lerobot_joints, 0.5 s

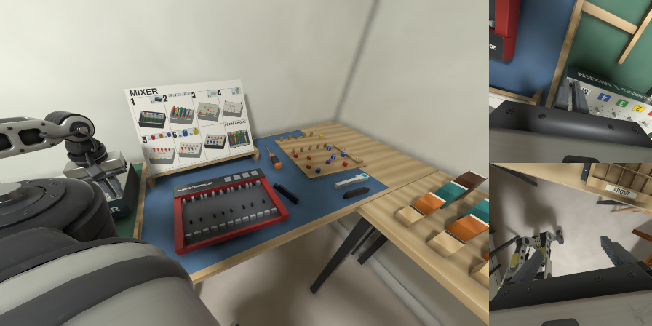R joints 34 100 -12 119 -71 105 -153, 294 -406 248, 0 0 -100, 0 -100 0, 110. L joints 78 136 -91 117 -87 78 -130, 115 557 98, 0 0 -100, -94 35 0, 8. Torso joints 391. Base. Head 40 37. Camera 106 56 458, 61 51 -61, 64 -77 0
{"right_j1.pos": 33.6, "right_j2.pos": 100.3, "right_j3.pos": -11.9, "right_j4.pos": 118.7, "right_j5.pos": -71.3, "right_j6.pos": 104.8, "right_j7.pos": -152.9, "right_grip.pos": 100, "left_j1.pos": 78.0, "left_j2.pos": 135.6, "left_j3.pos": -90.8, "left_j4.pos": 117.0, "left_j5.pos": -86.6, "left_j6.pos": 77.9, "left_j7.pos": -129.5, "left_grip.pos": 7, "t1.pos": 391.2, "forward.pos": 0.0, "left.pos": 0.0, "turn_left.pos": 0.0, "pan.pos": 40.1, "tilt.pos": 37.2}

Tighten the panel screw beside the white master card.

{"right_j1.pos": 33.7, "right_j2.pos": 100.4, "right_j3.pos": -12.2, "right_j4.pos": 118.6, "right_j5.pos": -71.3, "right_j6.pos": 104.7, "right_j7.pos": -153.1, "right_grip.pos": 100, "left_j1.pos": 79.4, "left_j2.pos": 135.5, "left_j3.pos": -90.9, "left_j4.pos": 117.1, "left_j5.pos": -87.0, "left_j6.pos": 79.4, "left_j7.pos": -167.1, "left_grip.pos": 0, "t1.pos": 391.2, "forward.pos": 0.0, "left.pos": 0.0, "turn_left.pos": 0.0, "pan.pos": 40.0, "tilt.pos": 37.2}
